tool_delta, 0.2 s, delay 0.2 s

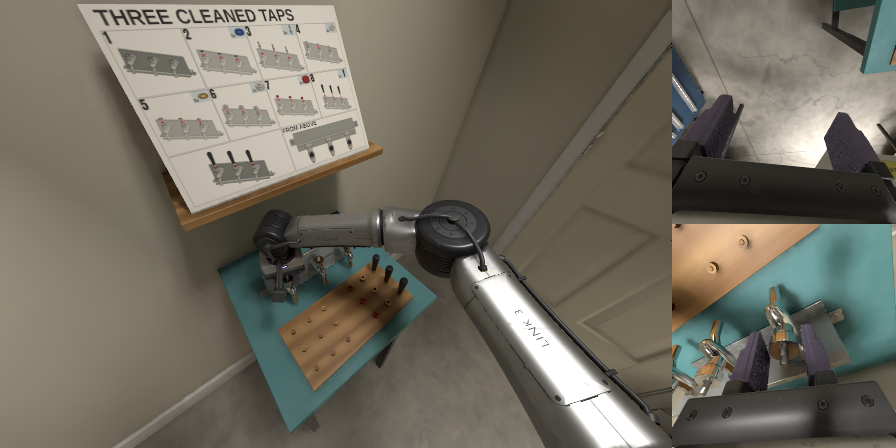R -128 511 325, 0 100 0, -95 0 -31, 35. L -398 246 -10, 0 100 0, 95 0 32, 94. Base. Head -19 44. Camera 1421, 0 69 72, 100 0 0

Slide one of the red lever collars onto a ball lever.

R500500496500500421500 L500500500 B500500500
